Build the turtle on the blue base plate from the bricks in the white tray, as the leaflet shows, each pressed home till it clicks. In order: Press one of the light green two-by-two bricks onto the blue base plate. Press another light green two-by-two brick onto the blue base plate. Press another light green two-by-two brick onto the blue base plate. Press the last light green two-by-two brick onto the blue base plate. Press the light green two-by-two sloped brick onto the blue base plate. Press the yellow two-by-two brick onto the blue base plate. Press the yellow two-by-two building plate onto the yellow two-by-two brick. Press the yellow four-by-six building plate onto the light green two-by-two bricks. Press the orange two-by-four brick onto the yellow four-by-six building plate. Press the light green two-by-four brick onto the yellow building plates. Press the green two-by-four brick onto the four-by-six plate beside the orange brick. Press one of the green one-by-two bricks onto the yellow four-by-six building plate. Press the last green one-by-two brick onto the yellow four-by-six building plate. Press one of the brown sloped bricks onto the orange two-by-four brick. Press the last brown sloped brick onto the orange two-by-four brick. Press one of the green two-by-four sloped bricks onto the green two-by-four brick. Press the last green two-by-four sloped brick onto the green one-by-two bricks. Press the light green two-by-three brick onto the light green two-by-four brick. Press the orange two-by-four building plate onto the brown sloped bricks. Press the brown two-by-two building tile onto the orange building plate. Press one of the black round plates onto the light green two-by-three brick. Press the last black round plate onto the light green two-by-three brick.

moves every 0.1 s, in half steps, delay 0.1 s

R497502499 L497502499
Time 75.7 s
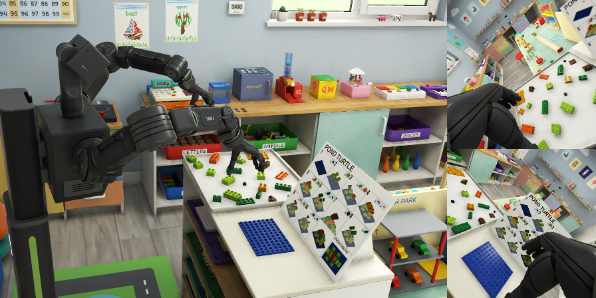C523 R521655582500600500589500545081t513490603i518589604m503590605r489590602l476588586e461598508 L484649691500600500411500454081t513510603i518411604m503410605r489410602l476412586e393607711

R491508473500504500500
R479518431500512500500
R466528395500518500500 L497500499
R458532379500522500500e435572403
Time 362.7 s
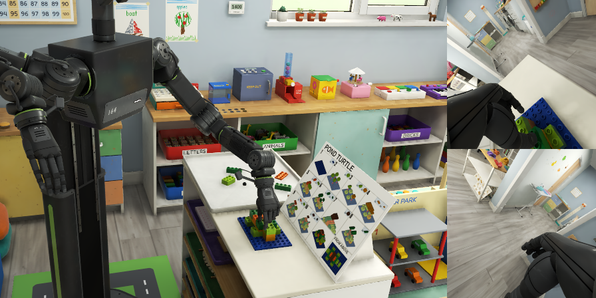C523 R413617482500600500562501422081t513490603i518589604m503590605r489590602l476588586e331555529 L540705590499600505473495596022t513485604i513437605m505463562r492467555l482467550e491648667

L498514505
L500516504
L499516503t500501501
Lt500501501
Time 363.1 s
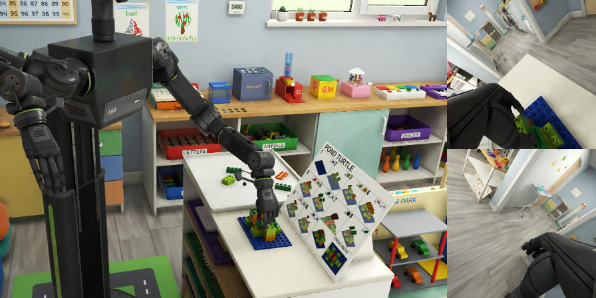C523 R413617482500600500562501422081t513490603i518589604m503590605r489590602l476588586e331555529 L540707590499600505473495596021t513484604i513437605m505463562r492467555l482467550e490648667

Lt500502501
L499508503
L499504503
L500498504
L502490504
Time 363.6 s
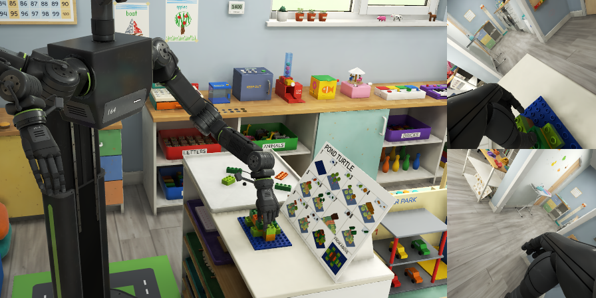C523 R413617482500600500562501422081t513490603i518589604m503590605r489590602l476588586e331555529 L540707590499600505473494596021t513484604i513437605m505463562r492467555l482467550e490648667

L511474506t500503500
L520462507
L517466506t500501500
Lt500499500
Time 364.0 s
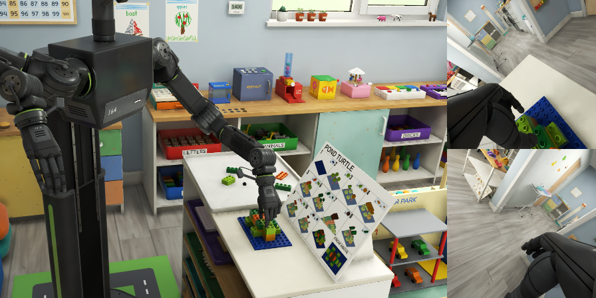C523 R413617482499600500562501422081t513490603i518589604m503590605r489590602l476588586e331555529 L542703591499600505473495596024t513486605i513437605m505463562r492467555l482467550e491647668

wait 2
Lt500499500
hold
Lt499500500i500499501m500500501
Lt500506501i501492502m499500510
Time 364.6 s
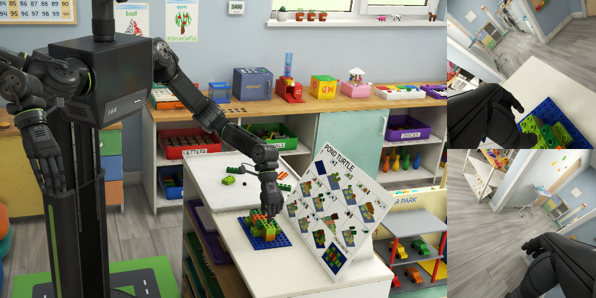C523 R413617482500600500562501422081t513490603i518589604m503590605r489590602l476588586e331555529 L543701591499600505473495596023t513485605i513437605m505463562r492467555l482467550e492646668

Lt500515501i503486502m498489529
Lt500521499i505480499m499463539
Lt500519498i505483497m501451531
Li504489498m502460514
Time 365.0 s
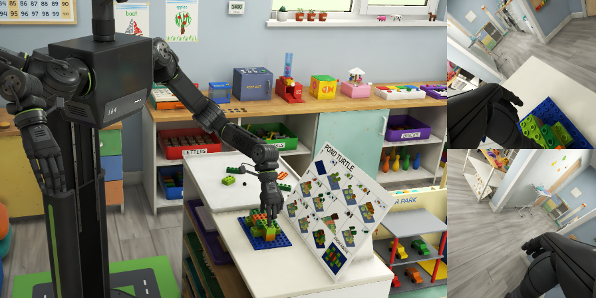C523 R413617482500600500562501422081t513490603i518589604m503590605r489590602l476588586e331555529 L543701591499600505473495596059t512502605i517419606m504442599r492467555l482467550e492646668

Lm501478502
hold
Lm500497499
hold
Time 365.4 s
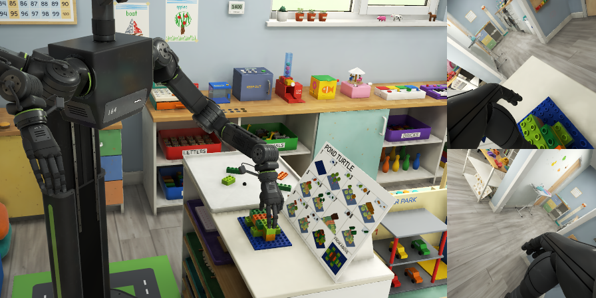C523 R413617482500600500562501422081t513490603i518589604m503590605r489590602l476588586e331555529 L543701591499600505473495596081t512510603i519413605m505411606r492467555l482467550e492646668

L500502511500496500500t500492501i500504500m500504499
L502502536500482500500t500486501i500509500m500509500
L505502565498470501500t500485501i501510500m500513500
L505502587498458501500t500488500i501507499m500513500
L507502597498454501500t500495500i500508499m500512500
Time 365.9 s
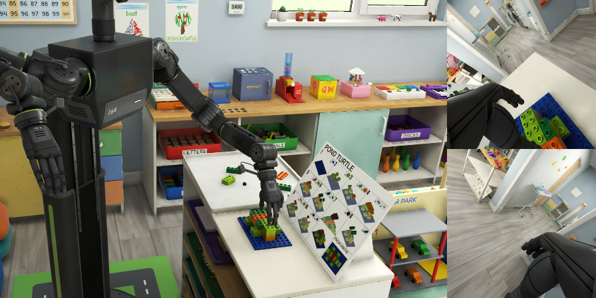C523 R413617482499600500562501422081t513490603i518589604m503590605r489590602l476588586e331555529 L543701594499600505468495595069t513500605i519420606m505417605r492467555l482467550e490646672

L506502601500452500500t500495500i500504500m500505500
L508502600499452498500i500505500m500504500
L508502600500452500500t500492500
L508502600500452500500t500501500i500501500m500501500
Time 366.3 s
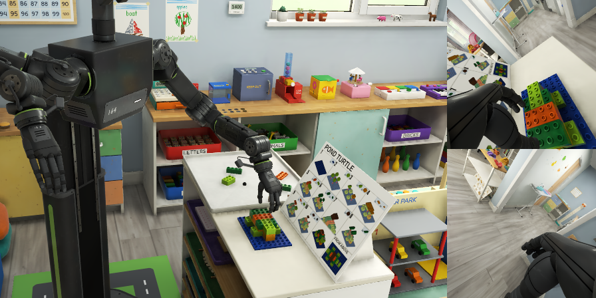C523 R413617482500600500562501422081t513490603i518589604m503590605r489590602l476588586e331555529 L544701612497600503441496581049t513491605i520429605m505429605r492467555l482467550e484645684

L506502601500452500500t500501500i500501500m500501500
L506502601501452497500i500501500
L506502601501452497500
L506502601501452497500i500501500
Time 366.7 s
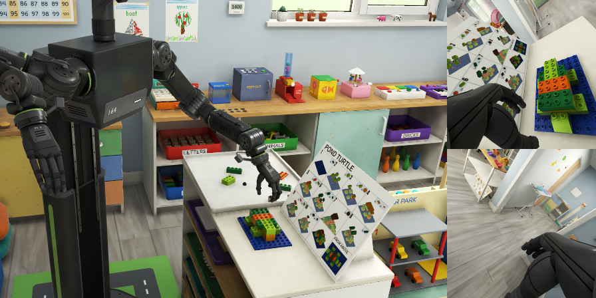C523 R413617482500600500562501422081t513490603i518589604m503590605r489590602l476588586e331555529 L546701627496600502423496564046t512490605i520430605m505431605r492467555l482467550e477643694

L506502601500452500500
L506502601500452500500
L506502601500452500500
L506504601502450499500
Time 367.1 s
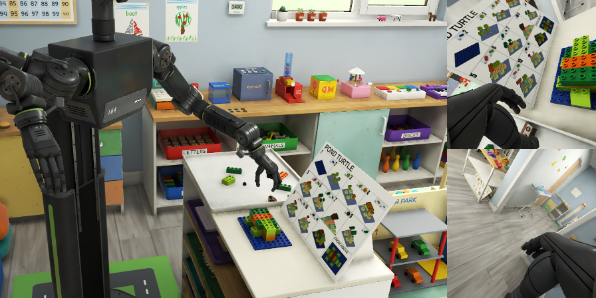C523 R413617482500600500562501422081t513490603i518589604m503590605r489590602l476588586e331555529 L547701644497600501408497540046t512490605i520431605m505431605r492467555l482467550e470641700

L506504601502450499500
L506504599502450499500
L506504601502452499500
L506504599502452499500
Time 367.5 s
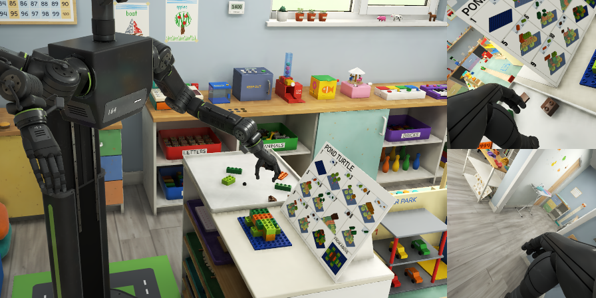C523 R413617482500600500562500422081t513490603i518589604m503590605r489590602l476588586e331555529 L548701661497600500401497512046t512490605i520431605m505431605r492467555l482467550e463641703

L506504601502452499500
L506504601502450499500
L506504601502450499500
L506504599502450499500
